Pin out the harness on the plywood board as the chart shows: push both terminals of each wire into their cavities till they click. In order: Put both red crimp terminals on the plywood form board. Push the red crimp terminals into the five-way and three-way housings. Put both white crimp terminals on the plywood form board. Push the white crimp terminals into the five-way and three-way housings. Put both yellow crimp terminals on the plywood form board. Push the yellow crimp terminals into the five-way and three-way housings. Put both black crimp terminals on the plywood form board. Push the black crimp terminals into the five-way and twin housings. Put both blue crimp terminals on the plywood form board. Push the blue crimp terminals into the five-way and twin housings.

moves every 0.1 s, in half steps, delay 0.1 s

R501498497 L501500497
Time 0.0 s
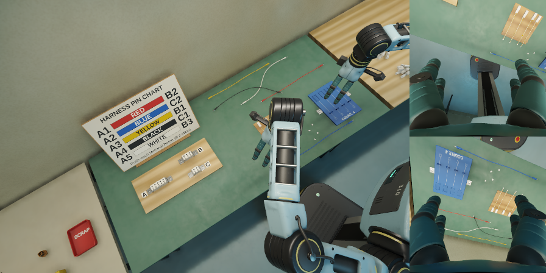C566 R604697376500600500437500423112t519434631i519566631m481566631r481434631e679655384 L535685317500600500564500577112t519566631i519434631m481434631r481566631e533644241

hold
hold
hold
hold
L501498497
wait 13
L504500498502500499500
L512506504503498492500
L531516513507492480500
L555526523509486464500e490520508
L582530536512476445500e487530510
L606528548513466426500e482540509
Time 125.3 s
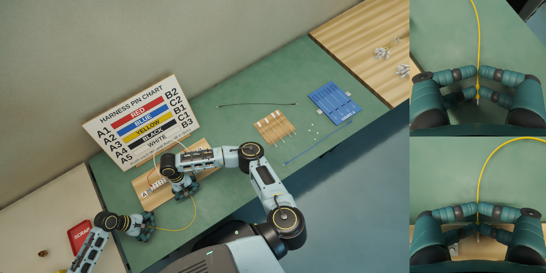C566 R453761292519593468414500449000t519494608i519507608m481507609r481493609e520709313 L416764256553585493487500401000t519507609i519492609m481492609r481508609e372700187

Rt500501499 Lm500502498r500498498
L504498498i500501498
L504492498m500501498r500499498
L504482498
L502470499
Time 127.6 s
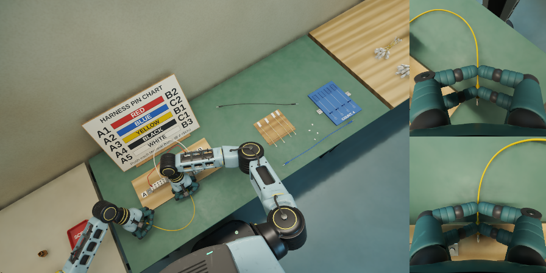C566 R453761292519593468414500449000t519494609i519507609m481507609r481493609e520709313 L416753259545587482461502408000t519507609i519493609m481493609r481507609e371699194

L510506539506548509500
Ri500498499 L508512540506548509500
L509518537506548509500
L505524535506548509500
L503528529506548510500e519504557
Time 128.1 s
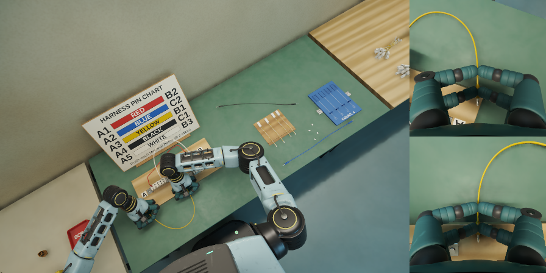C566 R453761292519593468414500449000t519494609i519507609m481507609r481493609e520709313 L417755266533590472433502426000t519507609i519493609m481493609r481507609e374703208

L503530523506546510500
L502528514506540509500
Rt500500499 L500522506505532507500
Rt500497500i500502499m500501499r500499499 L499514503t500502500i500499500m500499500r500501500
Rt500492500i500507500m500506500r500494500 Lt500506500i500494500m500494500r500506500
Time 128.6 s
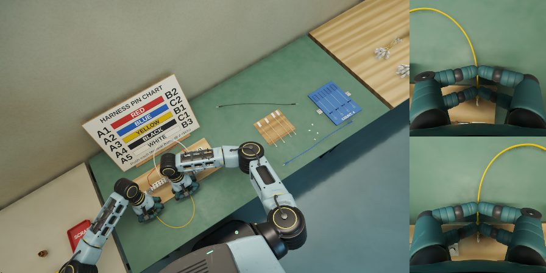C566 R453761292519593468414500449000t519494608i519507609m481507609r481493609e520709313 L417760270520592468415500447000t519507609i519493609m481493609r481507609e377704217

Rt500489500i500510500m500509500r500491500 Lt500509500i500491500m500491500r500509500
Rt500491501i500509501r500491501 L502500499t500508500i500492500m500492500r500508500
Rt500496500m500505500
Rt500499500i500502500
Rr500499500
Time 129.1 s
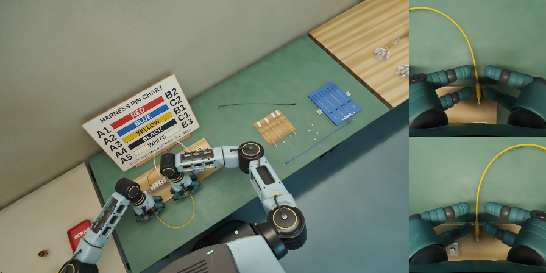C566 R453761292519593468414500449018t519483609i519517609m481516609r481484609e520709313 L416761270519593468414500449016t519516609i519484609m481485609r481516609e377704217

hold
Rt500501500i500499500
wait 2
R503500497506502504500 L505500496506498504500
R506502493514504507500 L506502493515496509500
R509504490525506514500 L509506490524494516500
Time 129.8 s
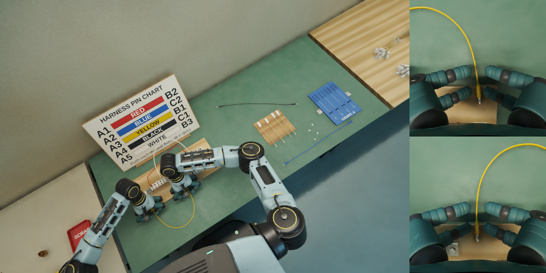C566 R453761292518593469414500449017t519484609i519516609m481516609r481483609e520709313 L417761270518593469414500448016t519517609i519484609m481484609r481516609e377704217

R511508489533506517500 L508508488532492521500
R510510487539506521500 L511512489536490524500
R509512490541506522500 L509512490538488525500
R507514491541508522500 L508514493540488525500
R506516493539506521500t500504500i500496500m500496500r500504500 L509516494540488523500t500496500i500504500m500503500r500496500
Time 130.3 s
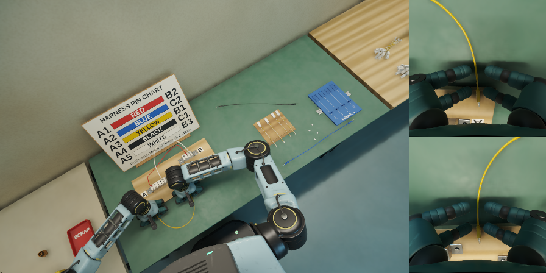C566 R455763291506599491412501453017t519484609i519516609m481516609r481483609e525709314 L418763269505599490418499443017t519517609i519484609m481484609r481516609e375704210

R504516494531506518500t500502499i500496498m500496498r500504498 L507516495531492518500t500498499i500504498m500504498r500496498
R502516495520504511500t500503500i500497500m500497500r500503500 L506516498521494513500t500497500i500503500m500503500r500497500
R502512495511502506500t500502499i500496498m500496498r500504498 Lt500497499i500504498m500504498r500496498
R501506497t500500501i500501501m500501501r500500501 Lt500500501i500499501m500499501r500501501
Rt500502499i500497499m500497499r500504498 L502502499503500501500t500498499i500503499m500503499r500497499
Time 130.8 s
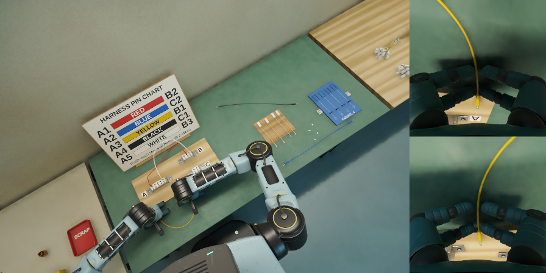C566 R455766290497600508410500456008t519487608i519512608m481512608r481488608e528710314 L418767269495600507421500439008t519513608i519488608m481488608r481512608e374705205

Rt500504501i500496501m500496501r500504501 Lt500496501i500504502m500503502r500496502
Ri500496501m500496501 Li500504501m500504501r500496501
Rt500504501i500496501m500496501r500504501 Lt500496501i500504501m500504501r500496501
Rt500505501i500496501m500496501r500505501 Lt500495500i500505500m500505500r500495500
Rt500505500i500495500m500495500r500505500 Lt500495500i500505500m500505500r500495500
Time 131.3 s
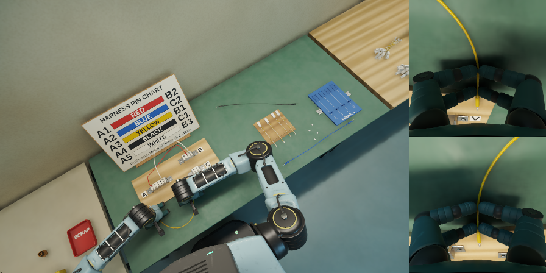C566 R455767290496600509410500456000t519492609i519508609m481508609r481492609e528710314 L418767269494600508421500439000t519508609i519492609m481492609r481508609e374705205

Rt500505499i500495500m500495499r500506499 Lt500495500i500505500m500505500r500495500
Rt500506499i500494499m500499498r500501498 Lt500494500i500506500m500501499r500499499
Ri500494499m500499498r500501498 Lt500496499i500502499m500502498r500498498
Rt500503497i500496497m500495496r500505496 Lt500495495i500508494m500509493r500491493
Rt500507493i500490491m500489492r500512492 Lt500491491i500514488m500515488r500485488
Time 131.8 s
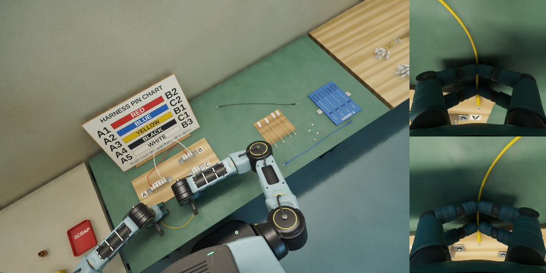C566 R455766290496600508410500456000t519495611i519507611m481508610r481493610e528710314 L418766269495600508421500439000t519505611i519493611m481492611r481507611e374705205

Rt500510490i500485486m500484487r500516487 L502502499t500489489i500517484m500518484r500482484
Rt500511490i500483485m500483486r500517486 Li500516486m500516486r500484486
Rt500508493i500487490m500487490r500512490 Lt500492494i500512491m500512491r500488491
Ri500488490m500488491 Lm500511491r500489491
R502496499t500507494i500489492m500490492r500510492 L502496499
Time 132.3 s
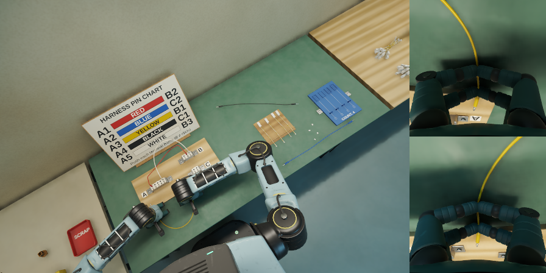C566 R455767290496600508410500456000t519495610i519506610m481506609r481495609e528710314 L418767269494600508421500439000t519504609i519494609m481494609r481505609e374705205

R504478498t500506496i500491494m500492494r500508494 L503478497
R504458498496502502500 L505458496499498498500t500494495i500510492m500510492r500490492
R503442497487508505500 L507444497497492486500t500495496i500509494m500508494r500492494
R503438497473516509500 L510438498494484474500
R503438501465520510500t500507494i500490492m500490492r500510492e535486512 L513438501492480464500t500494496i500510493m500510493r500490493
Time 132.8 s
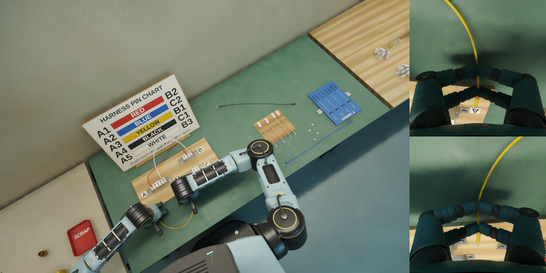C566 R455761290495600505410498457000t519495610i519506610m481506610r481495610e528709315 L419761268498600507422502437000t519505609i519494610m481494610r481505610e374703204

R503440503460524512500t500508493i500488490m500489491r500511491 L512438504492478460500t500493494i500512491m500511491r500489491e489476483
R502440506458524513500t500509493i500487489m500487490r500512490 L514440507492476458500t500492494i500513490m500513490r500488490
R501440508458524513500t500509492i500486488m500486488r500514488 L514440507493476455500t500491492i500514488m500514488r500486488
R501444513458524513500t500510491i500484486m500485487r500515487 L515442509491476456500t500490492i500515487m500515487r500485487
R502446514458524513500t500511491m500484486r500515486 L513444512491476456500t500490491i500516486m500515486r500485486
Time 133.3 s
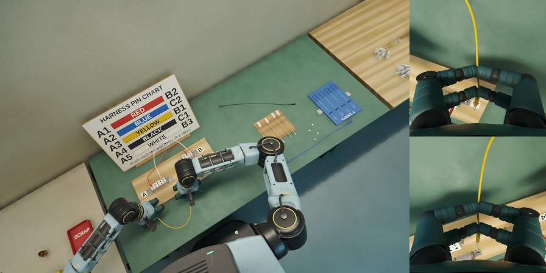C566 R455749290486597480405481475000t519495610i519506610m481506610r481495610e536707317 L422749269523597503435518426000t519505609i519494609m481494610r481505609e372699201

R503448518458526513500 L512448514491476456500
R501450519458526513500 L512450514493476455500
R503452523458526513500 L510452515493476455500
R501454523458524513500 L511454517493476457500
R502458525458524513500m500485486 L509456518492476458500
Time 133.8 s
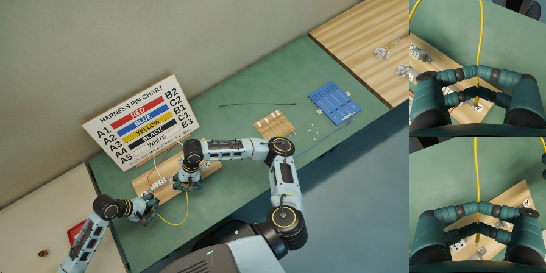C566 R455739294473587458405470498000t519495610i519506610m481505609r481495609e544707316 L425739272550587504455530416000t519505609i519495609m481495609r481505609e371698198

R501460528458524513500 L510458520492476458500
R501464530458526513500 L508462520491476456500
R502466532458526513500 L509464522493476455500
R502468532458526513500 L507468523493476455500
R503472533458524513500 L507470523493476457500
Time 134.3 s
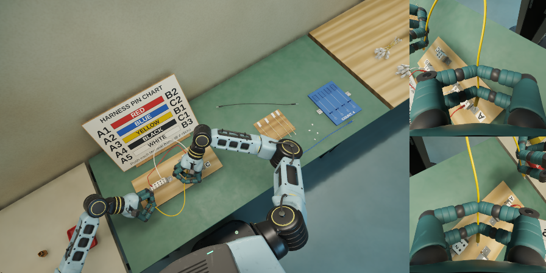C566 R454731299458569441409465523000t519495610i519506610m481505609r481495609e550709315 L427731276571570509479534408000t519505609i519495609m481495609r481505609e371700197

R501474534458524513500 L505474524493476457500
R501478534459524515500 L505476524492476458500
R500480537459526515500 L504482524491476456500
R500484537460526512500 L504484524491476456500t500491493i500514488m500514488r500486488
R501488539458526513500 L501488523493476455500t500490492i500515487m500515487r500486487
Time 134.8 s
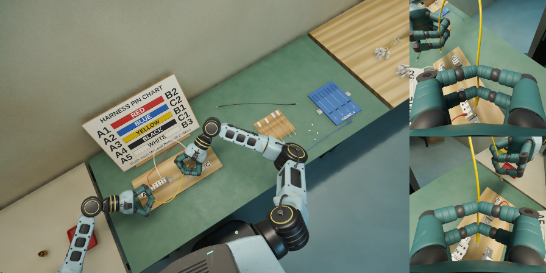C566 R454726306443547433418467547000t519495610i519506610m481505609r481495609e554712312 L428726281586548519503531405000t519505609i519495609m481494609r481505609e372703195

R500492537458526513500 L499490524493476457500t500491493i500514489m500514489r500487489e509520490
R500496537458526513500 L497496525493476457500t500490492i500515487m500515487r500486487
R500500537458526513500 L497498525492476458500t500491493i500514488m500514488r500486488
R500504537458524513500 L497504525492476458500t500490492i500515487m500515487r500486487
R499508535460524514500 L497506525492476458500t500491493i500514489m500514489r500487489
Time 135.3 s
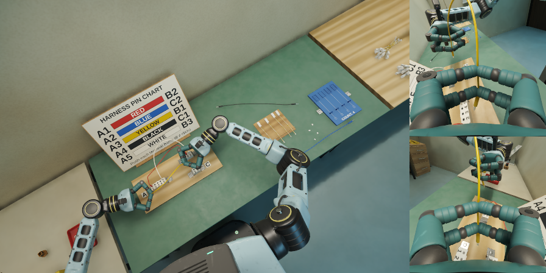C566 R453724313428523434430478568000t519495609i519506610m481505609r481495609e557716308 L428724287592523531526522406000t519505609i519495609m481494610r481505609e374707193

R497512536460524514500 L495512524492474458500t500492494i500513490m500513490r500488490
R497516534460526512500e502530478 L492516523492474458500t500491493i500514488m500514488r500487489e530554490
R497522534458526513500e499530477 L490522523493474457500t500492494i500512490m500512490r500488490e539564489
R496528532460524512500 L490528523492476460500t500493495i500511491m500511491r500489492e545568495
R493536531471518509500t500510492i500485487m500486488r500514488 L490538523494484470500t500492494i500512490m500512490r500488490e545562505
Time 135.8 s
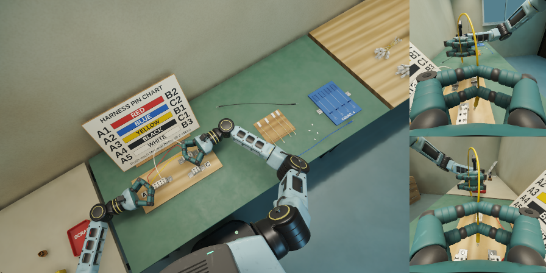C566 R452726321417499444444494583000t519495609i519506610m481505609r481495609e557722304 L426726292589499545545507411000t519505609i519494609m481494610r481505609e379716191

R492540527t500509492i500486488m500487489r500513489 L489542522497490482500t500491493i500514488m500514488r500487489e543554515
R492534518t500506495i500490492m500491493r500509493 L493534516i500513489m500513489
Rt500505496i500491494m500492494r500508494 Lt500494496i500509494m500509494r500492494
Lt500495496i500508494m500508494
Rm500492494
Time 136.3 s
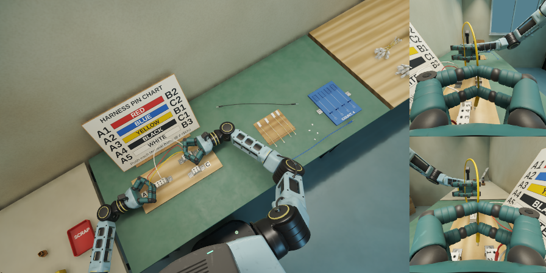C566 R451732325414491449449500586000t519495610i519506610m481506610r481495610e554726302 L424732296586491550551500414000t519505609i519494610m481494610r481505609e386725193

hold
hold
R498500505 L500500504
R493502509 L497500510e508510514
R485504517 L494504517e514514523
R481506523 L492506523e516516528
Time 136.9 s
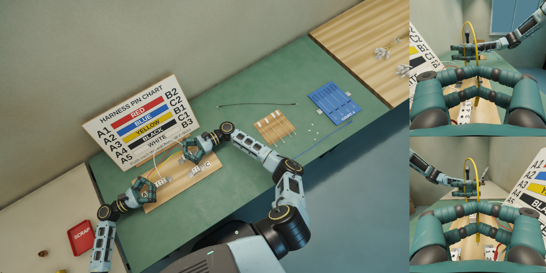C566 R450733326414491449449500586000t519495610i519506610m481506610r481495610e553726302 L424732297586491551551500414000t519505609i519494610m481494610r481505610e386725194

R478510526 L491510525e515512531
R478514526 L492514527498498501500
R480520521500500500500 L496522521
R486526514t500506495i500490493m500491493r500509493 L498528516
R491528506t500506496i500491494m500492494r500508494 L499528509
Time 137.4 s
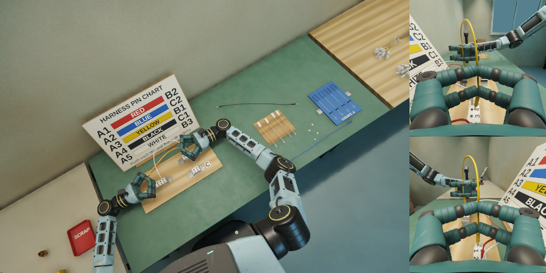C566 R446735331414491449449500586000t519495610i519506610m481506610r481495610e546725304 L422735302586491551551500414000t519505609i519494610m481494610r481505610e389728199

R496524502 L500524504
R497518497 L503518501
R497514497i500491493 L504514500
R496510495 L505512502
R496510495 L505510502
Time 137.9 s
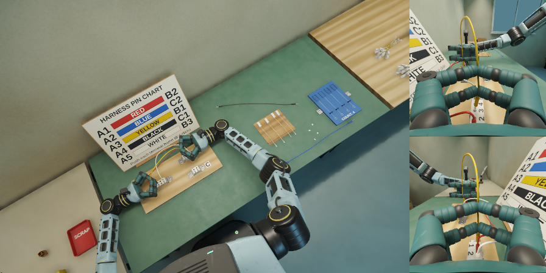C566 R445740332414491449449500586000t519495610i519506610m481506610r481495610e542726304 L422740303586491551551500414000t519505609i519494610m481494610r481505610e390729201

L503506501
R500504496 L498504501
R503504497 L494502502
Rt500507495i500490492m500491493r500510492 L493502503
R504504498t500508494i500488491m500489491r500511491 L494504502
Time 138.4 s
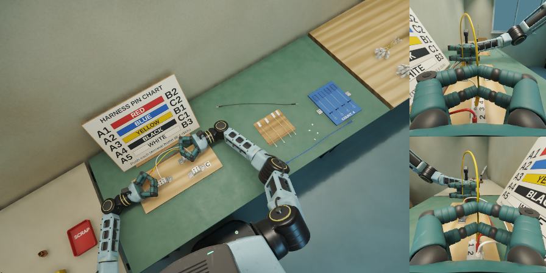C566 R444741331414491449449500586000t519495610i519506610m481506610r481495610e541726304 L422741303586491551551500414000t519505609i519494610m481494610r481505610e391729202

R502504499t500509493i500487489m500488490r500513489 Lt500493495i500510492m500510492r500490492
Rt500509492i500485487m500486488r500514488 Li500511491m500511491r500489491
R502504499t500510491i500484486m500485487r500515487 L499502498t500492493i500513489m500513489r500488489
Rm500485486r500515486 Lt500491493i500514488m500514488r500486488
Lt500490492i500515487m500515487r500485487
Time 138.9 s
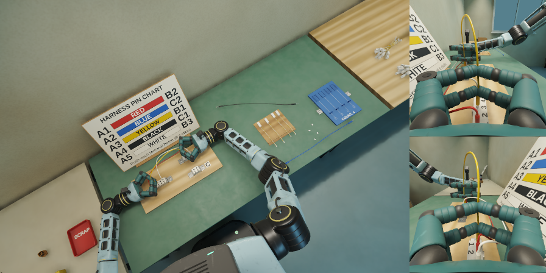C566 R444741331414491449449500586000t519495609i519506610m481506610r481495610e541726304 L421741304585492551551500414000t519505609i519494610m481494610r481505609e391729203

Li500516486m500516486r500485486
hold
Lt500490492
L502504499
R502506499 L502506499
R502510499 L502510499
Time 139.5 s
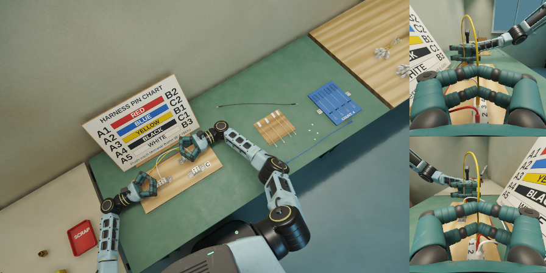C566 R445741331414491449449500586000t519495609i519506610m481506609r481495610e541726304 L421741304585492551551500414000t519505609i519495610m481495610r481505609e391729203

R502514499 L499512498
R502514499 L499514498
R502516499 L499516498
R502518499m500486487 L499518498
R502520499 L500518500
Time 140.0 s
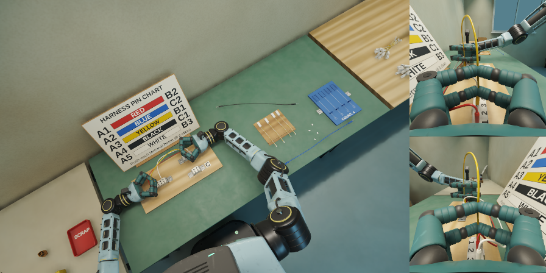C566 R445742331414491449449499586000t519495609i519506610m481505609r481496609e540726303 L422742304586491551551500414000t519505609i519495610m481494610r481505609e392730203

L498518501
Lm500515486
hold
hold
hold
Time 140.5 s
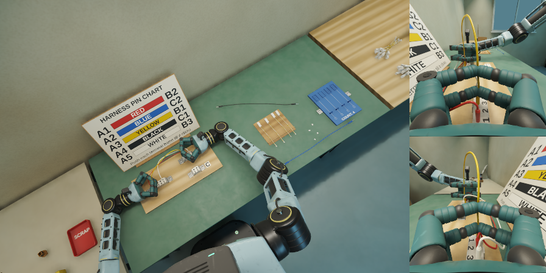C566 R445744331414491449449500586000t519495609i519506610m481505609r481496610e539727303 L421744304586492551551500414000t519505609i519495610m481495610r481505609e392730204

R502504499 L501504497
R502500499 L502500499
R502496499 L502494499
R502492499 L499492498
R502492499 L499492498
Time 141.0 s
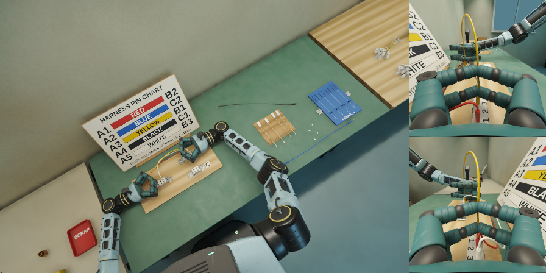C566 R445743331414492449449500586000t519495609i519506610m481505609r481496610e540727303 L421743304586492551551500414000t519505609i519495610m481495610r481505609e392730203

L501492497
Rt500509492i500485487m500487488r500513488 Lt500492494i500512490m500512490r500488490
Rt500507495i500489492m500491493r500509492 Li500513489m500513489r500487489
Rt500507494i500488491m500490492r500510491 Lt500491493i500514488m500514488r500486488
Rt500508493i500487489m500488490r500512490 Lt500490492i500516486m500515486r500485487
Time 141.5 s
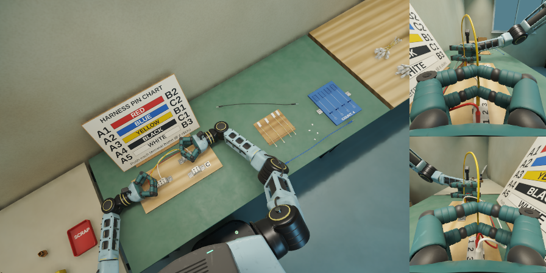C566 R445743331414491449449500586000t519495610i519506610m481506609r481495610e541727303 L421743304585491551551499414000t519505609i519495610m481495610r481505609e392730203

Rt500509493r500513489 Li500515486
R501498497t500504495i500492492m500493493r500508492 L501498497t500494494i500511490m500510490r500490490
R501500497t500496498i500501497m500502498r500497497 L501500497t500502498i500501496m500501496r500500496
Rt500491499i500509499m500509499r500490499 Lt500507500i500494499m500494499r500507499
R504500498t500490501i500510500m500510500r500490500 Lt500508501i500493500m500493500r500508500
R510498503t500493501i500508501m500509501r500490501 L499494498t500507501i500493500m500493500r500507501
R516496508m500504501r500496501 L498490501t500503501i500496501m500496500r500504501
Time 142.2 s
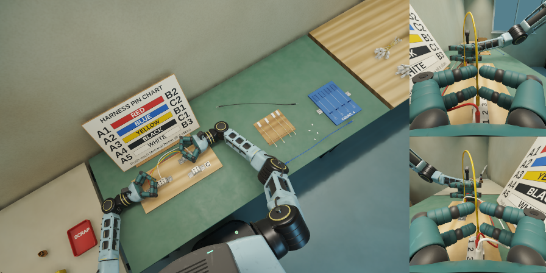C566 R445743331414491449449500586008t519487608i519512609m481512608r481488609e540727303 L421743304585491551551500414004t519511609i519490608m481490609r481510608e392730203

R528492515m500501500r500499500 L495484509t500499500i500499500m500499500r500501500
R534486519 L492478516t500499500
R538482519 L487478527m500501500r500499500
R535478516 L484482535
R530476516 L480486541
